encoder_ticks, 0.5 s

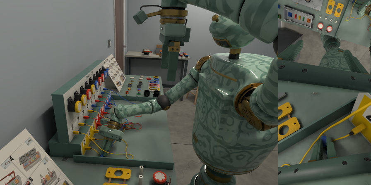R joints 45 9 -41 69 75 -69 -20, 579 13 18, 29 64 -71, 92 -40 1, 12. L joints 159 43 -112 101 -91 133 -173, 348 220 491, 0 0 -100, 0 -100 0, 110. Torso joints 360. Base. Camera 431 711 620, -1 -93 -38, -100 0 4
2561,2146,1581,2834,2904,1267,1821,12,3854,2539,777,3202,1014,3557,84,110,360,0,0,2048

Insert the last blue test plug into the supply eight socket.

2514,2230,1615,2968,2945,1199,1868,0,3854,2539,776,3203,1014,3557,84,110,360,0,0,2048
